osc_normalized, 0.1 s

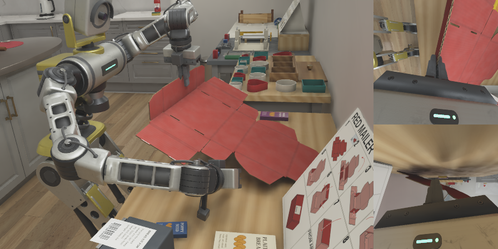R 563 -268 57, 27 85 -46, -96 19 -21, 0. L 366 18 229, 0 15 -99, 98 -19 -3, 2. Base. Camera 678 -1076 570, -25 88 -40, 97 25 -5

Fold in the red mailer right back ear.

[-0.008, 0.079, -0.002, 0.092, 0.016, -0.014, 0.99, 0.027, -0.004, 0.050, -0.005, 0.022, 0.000, 0.99, 0.000, 0.000, 0.000]
